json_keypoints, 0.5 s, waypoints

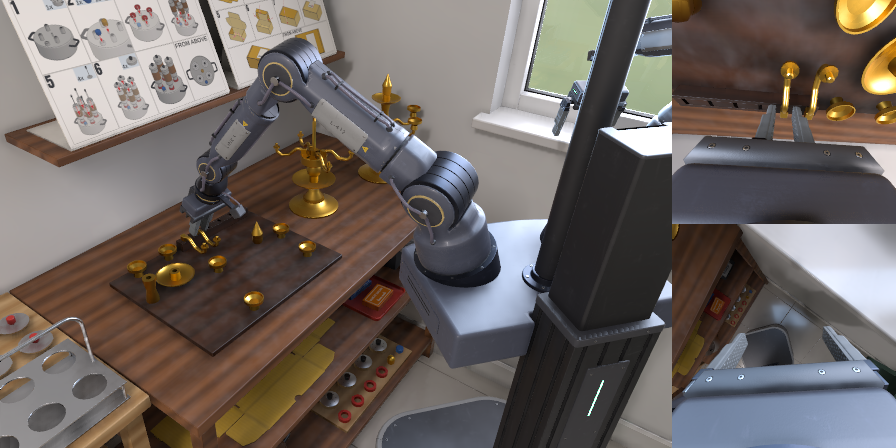R 307 -271 304, 25 -5 -97, -17 -99 0, 110. L 455 627 59, 32 25 -91, -61 79 0, 23. Base. Camera -704 604 799, 81 -23 -54, -25 -97 3
{"right": {"points": [276.5, -265.0, 419.9, 318.3, -206.6, 303.9, 295.9, -334.6, 304.1]}, "left": {"points": [416.6, 596.7, 168.3, 442.2, 644.0, 58.8, 468.7, 610.1, 58.8]}, "base": [0.0, 0.0, 0.000]}

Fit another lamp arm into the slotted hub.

{"right": {"points": [275.7, -265.5, 420.3, 317.5, -207.0, 304.3, 295.1, -335.0, 304.5]}, "left": {"points": [419.1, 599.1, 160.5, 451.7, 636.4, 50.8, 464.0, 620.6, 50.9]}, "base": [0.1, 0.0, -0.001]}
